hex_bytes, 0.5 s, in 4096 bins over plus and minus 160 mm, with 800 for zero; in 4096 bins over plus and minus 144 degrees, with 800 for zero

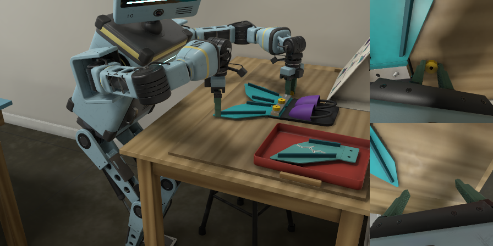R 97 582 1304, -1 100 0, -4 0 -100, 110. L 438 674 1639, 0 100 0, 73 0 68, 28. Base. Camera 703, -1 44 90, 100 3 0

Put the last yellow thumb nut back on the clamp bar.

80080080080080080001C7E17A55D77FE800553FFD800800800
